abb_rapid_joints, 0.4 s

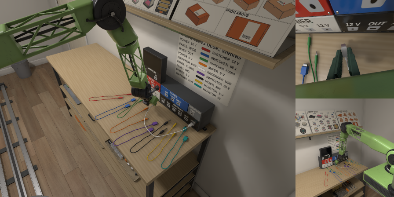R joints -1 75 92 -32 -22 13, 1014 66 848, 52 21 -83, 37 -93 0, 16. Torso joints 971. Base. Camera 483 -692 1676, 41 65 -65, 85 -53 1
MoveAbsJ [-1.0,74.9,91.8,-32.3,-22.1,12.9], vmax, fine, tool0;
g_MoveTo 15.5;
Set_torso [971.1];
Set_base [0.0,0.0,0.0];

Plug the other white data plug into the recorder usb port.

MoveAbsJ [2.4,71.5,93.0,-33.4,-20.2,15.3], vmax, fine, tool0;
g_MoveTo 0.0;
